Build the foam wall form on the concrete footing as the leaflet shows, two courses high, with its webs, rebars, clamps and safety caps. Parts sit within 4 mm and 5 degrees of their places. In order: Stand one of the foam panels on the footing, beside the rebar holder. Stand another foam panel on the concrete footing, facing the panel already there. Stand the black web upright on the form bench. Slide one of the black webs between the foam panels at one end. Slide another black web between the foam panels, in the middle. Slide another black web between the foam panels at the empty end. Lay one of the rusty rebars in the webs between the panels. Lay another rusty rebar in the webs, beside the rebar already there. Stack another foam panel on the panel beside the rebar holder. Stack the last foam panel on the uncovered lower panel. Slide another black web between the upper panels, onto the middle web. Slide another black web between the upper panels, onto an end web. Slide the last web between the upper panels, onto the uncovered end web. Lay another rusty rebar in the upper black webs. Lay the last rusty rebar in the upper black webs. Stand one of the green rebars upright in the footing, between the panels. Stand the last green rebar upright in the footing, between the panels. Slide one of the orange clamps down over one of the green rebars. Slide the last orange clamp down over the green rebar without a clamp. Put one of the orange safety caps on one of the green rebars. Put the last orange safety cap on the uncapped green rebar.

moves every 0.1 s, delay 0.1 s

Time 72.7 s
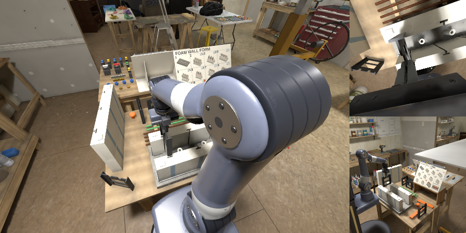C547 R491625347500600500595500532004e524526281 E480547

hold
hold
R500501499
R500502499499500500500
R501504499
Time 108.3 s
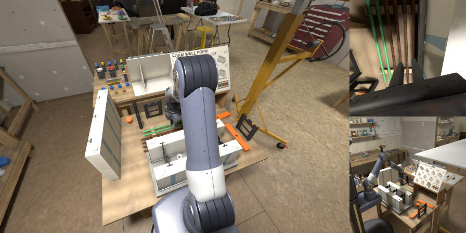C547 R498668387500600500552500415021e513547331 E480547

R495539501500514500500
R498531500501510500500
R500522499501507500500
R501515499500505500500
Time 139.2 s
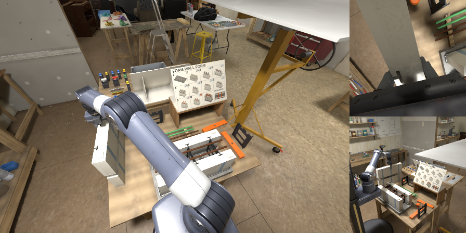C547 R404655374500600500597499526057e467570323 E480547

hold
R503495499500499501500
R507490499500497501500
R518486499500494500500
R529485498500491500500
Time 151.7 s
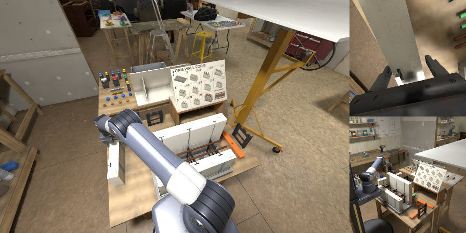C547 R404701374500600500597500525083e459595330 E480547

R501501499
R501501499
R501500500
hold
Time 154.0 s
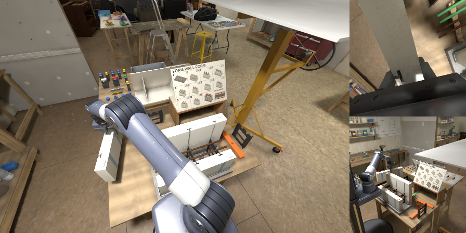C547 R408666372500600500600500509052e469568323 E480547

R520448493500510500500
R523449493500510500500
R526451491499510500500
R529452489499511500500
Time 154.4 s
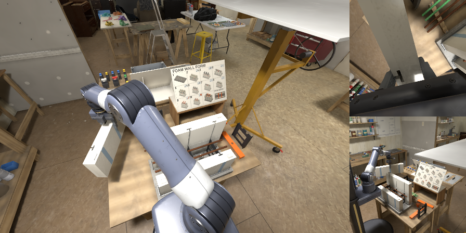C547 R416644370499600501600501494052e479553317 E480547

R533456488500512500500
R536459488500512500500
R540462487500511500500
R542465486500511500500
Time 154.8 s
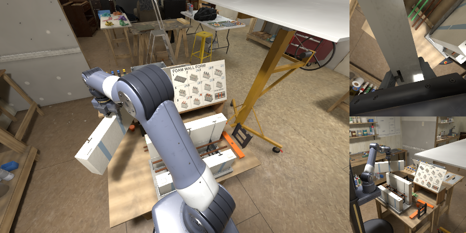C547 R431625365499600500597501476052e493540308 E480547

R544469485500512499500
R546472484500512499500
R549475483500512500500
R550478483500512500500
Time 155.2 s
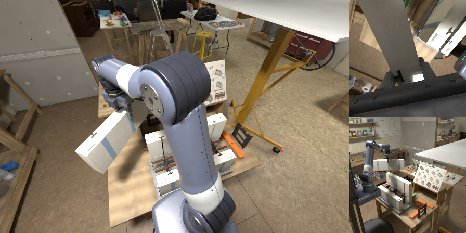C547 R450612358499600501591501459052e508531296 E480547

R550482483499512500500
R551484483499512500500
R551487483500512499500
R552489483500512499500
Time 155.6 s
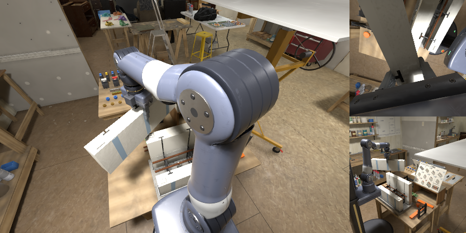C547 R472604351499600500582501443052e522526282 E480547

R552492483500512499500
R553495482500512500500
R553499482500512500500
R552504483500511499500
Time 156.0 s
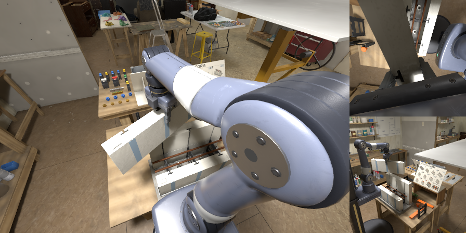C547 R495601344499600501570502428052e531526266 E480547

R551511484499511499500
R549517485499510499500
R545526486500510499500
R541534487500510499500
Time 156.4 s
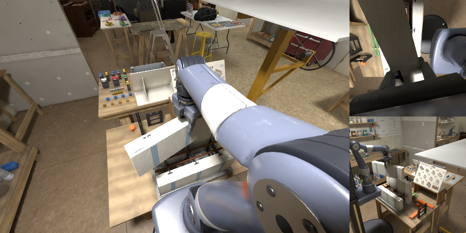C547 R516607337499600500557501418052e530528255 E480547

R534541490500510499500
R527546492500509499500
R519549495500508499500
R513551497500508500500
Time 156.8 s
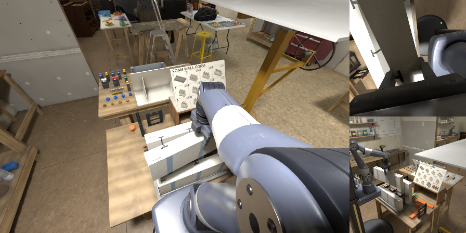C547 R530626332500600501544501410052e527527259 E480547

R508546499500506500500
R504537500500504499500
R502527500500503499500
R501516500
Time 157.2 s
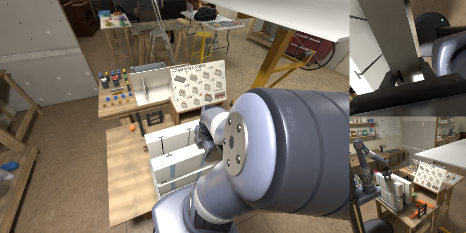C547 R533645331500600500536500407052e527526273 E480547

R500507500
R500502500
hold
hold
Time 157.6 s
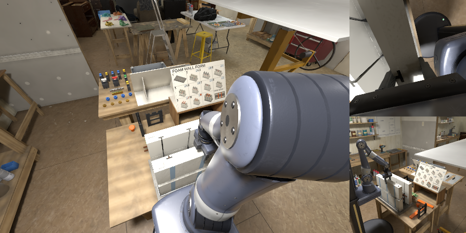C547 R533648331500600500536500407052e528526275 E480547

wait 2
R500500501
hold
R500500501
hold
R500500500
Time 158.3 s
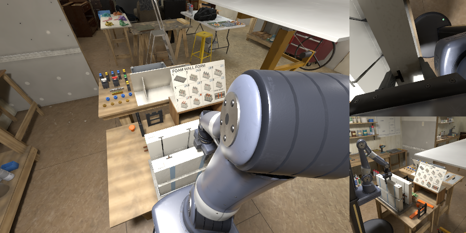C547 R533648332500600500536500407052e528526275 E480547

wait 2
R500501500
R500503499
R500504499
R500504499500501500500
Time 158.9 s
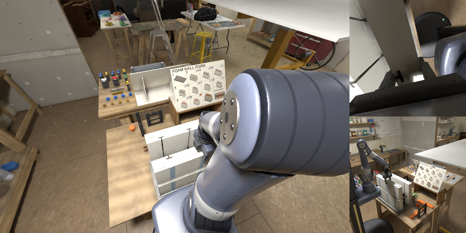C547 R533649331500600500536500407052e528526277 E480547

R500504499
R501505499
R501505500
R500504500
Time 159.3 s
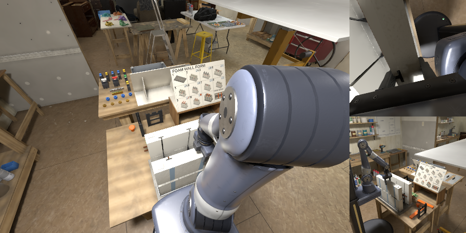C547 R533651331500600500535500406052e528526279 E480547

R500504500
R500505500
R500505500
R500505500
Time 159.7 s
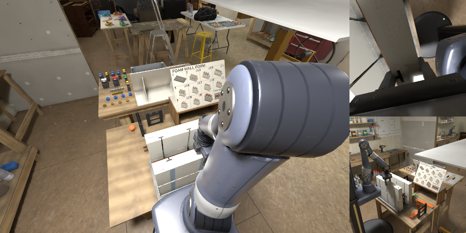C547 R533653331500600500535500406052e528526281 E480547

R500505500
hold
hold
hold
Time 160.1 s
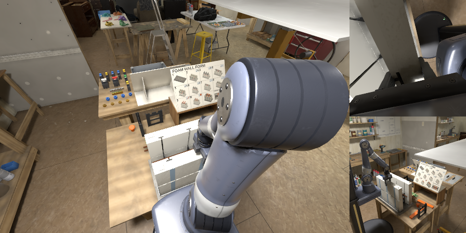C547 R533654331501600500535500406051e528526283 E480547

R500501500500500500497
R500500500500500500496
R500500500500500500509
R500501500500500500497
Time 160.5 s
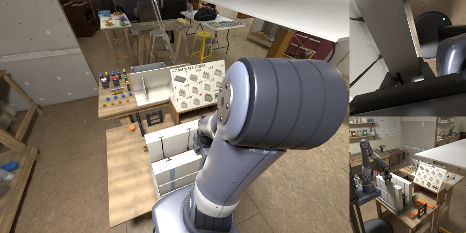C547 R532654331501600500535500406050e528526283 E480547

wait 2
R501501500500500500496
R500500500500500500509
R500500500500500500509
hold
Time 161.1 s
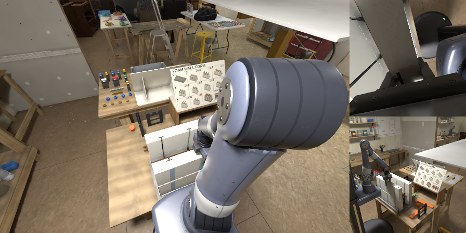C547 R532654331501600500535500406049e528526283 E480547

hold
R500500500500500500531
hold
R501500500
R501500500
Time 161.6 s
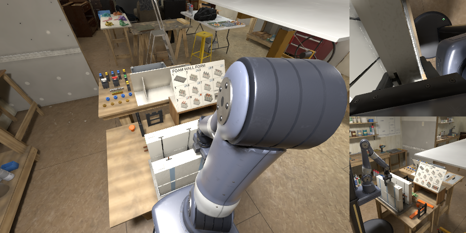C547 R533654331501600500535500406069e528526283 E480547

hold
hold
hold
hold
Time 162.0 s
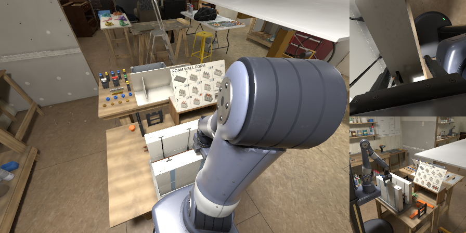C547 R533654331501600500535500406080e528526283 E480547

R500494500
R500486500
R500478500
R501471501
R504469502500498500500
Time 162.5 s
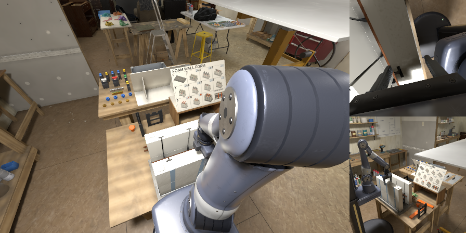C547 R532647331501600500535500406080e527526272 E480547

R508470505500495500460
R517474513500492500460
R526480521499490500460
R535487527499488500463
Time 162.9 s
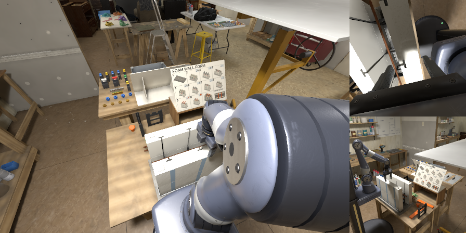C547 R538635335501600500544500410064e527526269 E480547

R540493531500486500500
R543498533500484500500
R544502533500483500500
R543504533500483499500
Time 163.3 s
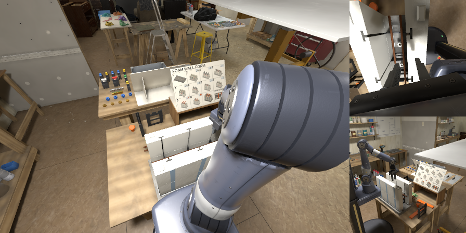C547 R553632347500600500560500420033e530526281 E480547

R542506533500482499500
R543508534500481499500
R542509533501482500500
R541509531501482500500
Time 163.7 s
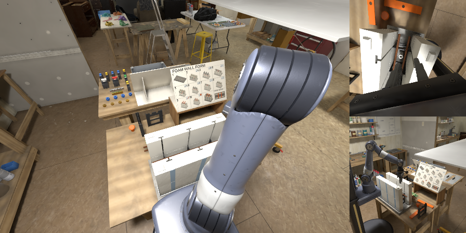C547 R574635364500600499582500442032e543531302 E480547

R540511531500481499500
R539513531500481499500
R539515531501481499500
R539518531501481500500
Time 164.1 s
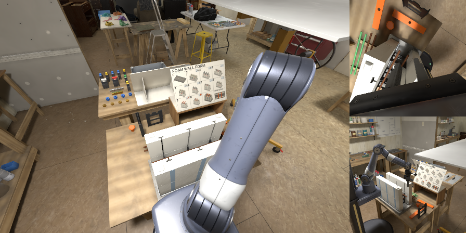C547 R592640377500600499595500468032e554541316 E480547

R538522530500482500500
R537526529500482499500
R535529527501482499500
R532535525501483499500
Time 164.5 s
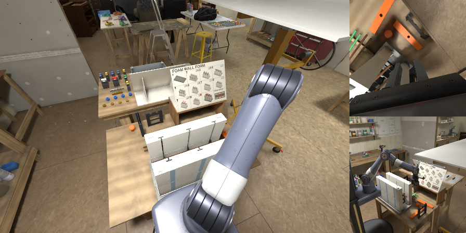C547 R608650390499600499600501496032e567556330 E480547

R527540522501484499500
R522544518500485500500
R517545513500486500500
R510542508501488499500
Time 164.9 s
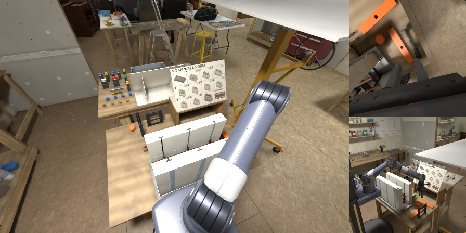C547 R620668399499600499598501520032e576575339 E480547

R504534505501492499500
R501525502501495499500
R500517501501496500500
R499507500
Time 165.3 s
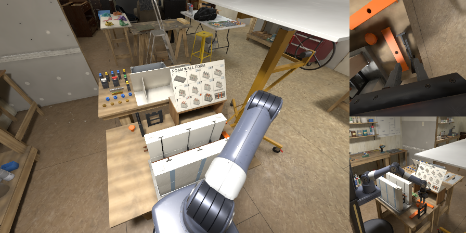C547 R622682401500600499595500531032e578583342 E480547

hold
R499499499
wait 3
R499499499
R498498498
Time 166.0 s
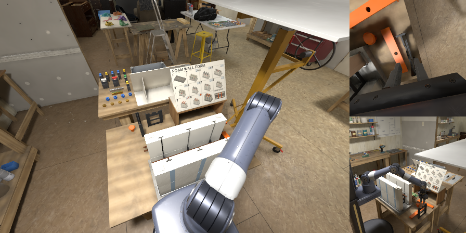C547 R622684401499600500595501532032e578583342 E480547

hold
hold
hold
R500501499
R500504499
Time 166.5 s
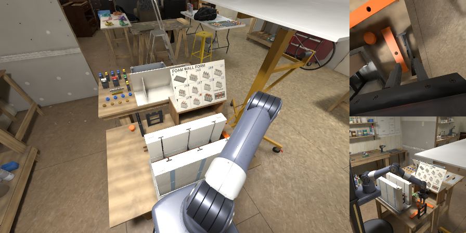C547 R622683401499600500595501532032e578583342 E480547

R500507500500499499500
R500510501500498499500
R501514501500498500500
R502518501500498500500
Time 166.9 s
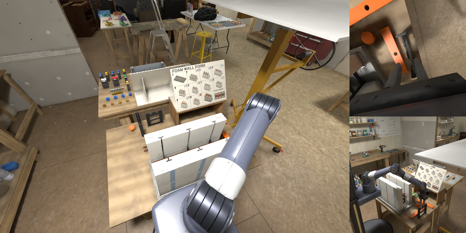C547 R622687401500600500594500534032e579587343 E480547

R501520500
R500519500
R499515499
R499512499
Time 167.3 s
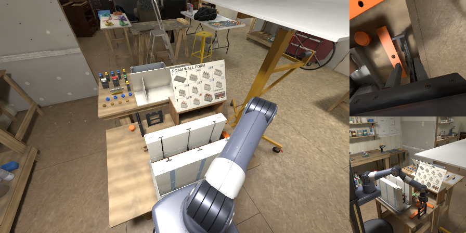C547 R622696402500600499594500535032e580593344 E480547

R499507499
R499503499500500500468
R499501499
R500501500
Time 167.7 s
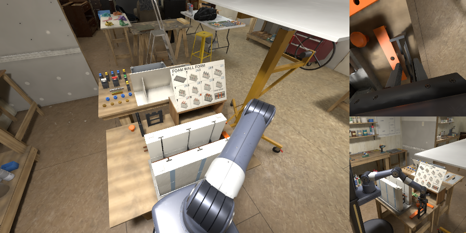C547 R622699402500600499594500535021e580594345 E480547

hold
hold
R499499499
hold
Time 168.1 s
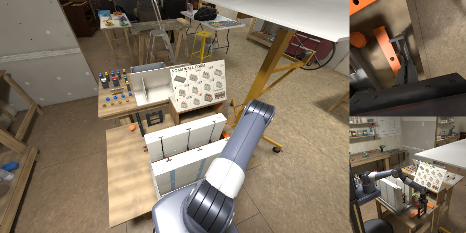C547 R622700402500600499594500535004e580595345 E480547

R499498499
R499492499
R500484499
R500476499
R499469499
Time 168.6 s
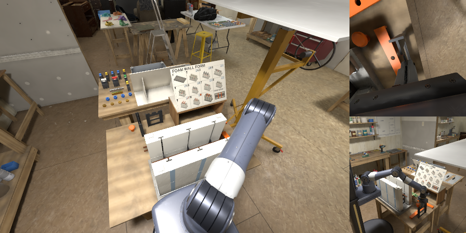C547 R622695402500600499594500535004e579590344 E480547

R497460498
R495452497
R493448496
R491447495
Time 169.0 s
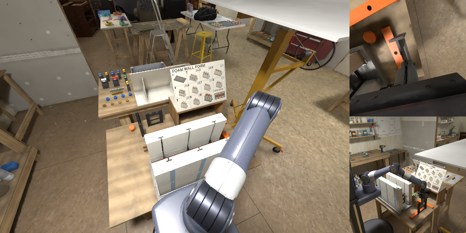C547 R621677401500600500594500535004e576577340 E480547

R488448493
R485449491500500500500
R482449490
R479450488
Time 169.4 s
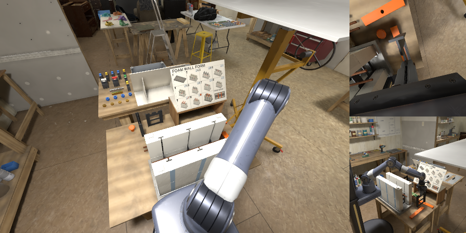C547 R616655398500600500594500535004e569562333 E480547

R476453487
R475455486
R473457485
R470458484
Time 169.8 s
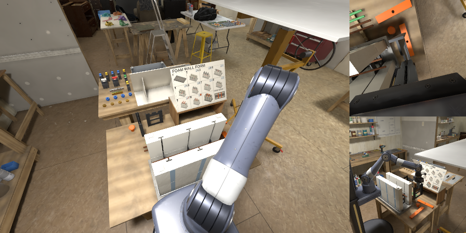C547 R606634393501600500594500535004e560548324 E480547

R467460483
R466462481
R464465481
R463467480
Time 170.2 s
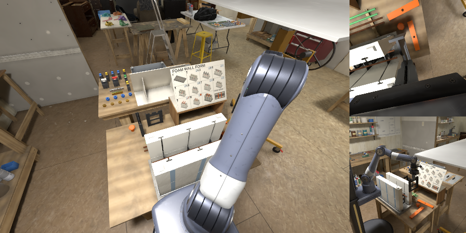C547 R591617385501600500594499535004e549537312 E480547

R461469479
R460470478
R459472478
R459474478
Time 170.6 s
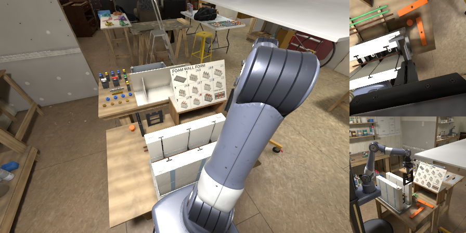C547 R574604376501600500594499535004e538530298 E480547

R458476478
R457478478
R456480477
R456483476
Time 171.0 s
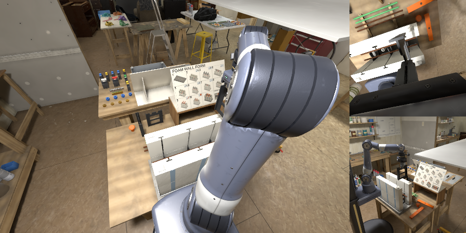C547 R556593366501600500594499535004e530526283 E480547

R455489476
R456495477
R461505480
R466515483
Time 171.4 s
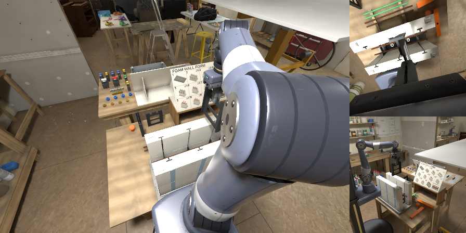C547 R537590355501600500594499535004e527526270 E480547

R474526487
R481533491
R488535495
R494532498
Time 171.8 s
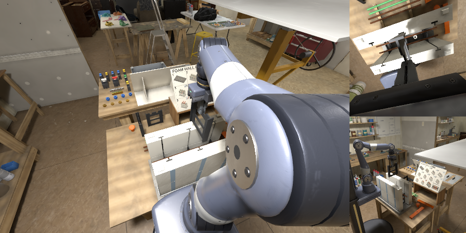C547 R526602350501600500594499535004e528526268 E480547

R499524499
R500515499
R500506500
hold
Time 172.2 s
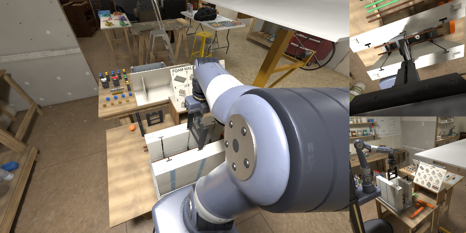C547 R525611349500600500594500535004e528526269 E480547

hold
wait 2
R501500500
R502500501
hold
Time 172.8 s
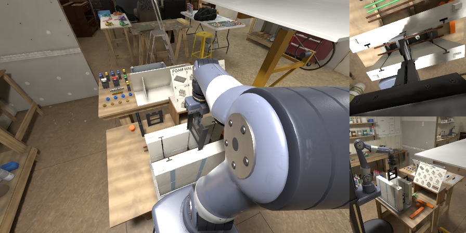C547 R525612350500600500594500535004e528526270 E480547

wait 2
R500500500
R501501500
R501503501
R501504501500499501500
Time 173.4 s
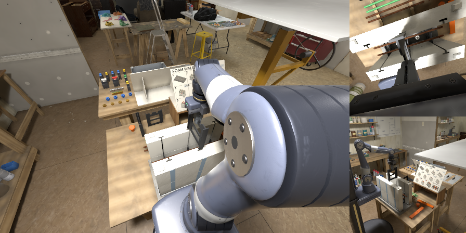C547 R526612350500600500594500535004e528526270 E480547

R500504501
R500505501
R500505500
R501505500
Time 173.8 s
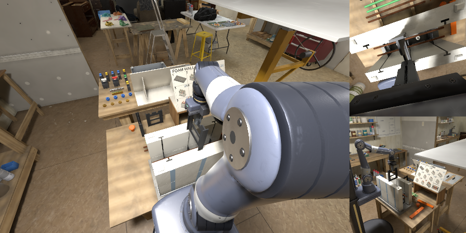C547 R526614350500600499593501536004e528526271 E480547

R501505500
R500505500
R500504500
R500503500
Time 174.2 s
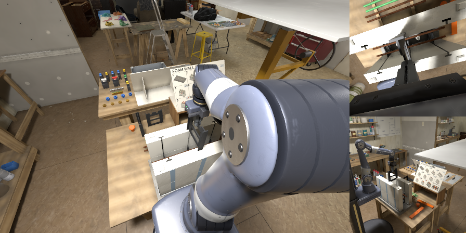C547 R526617350500600499593501536004e528526272 E480547

hold
hold
hold
R501502500
R501505500
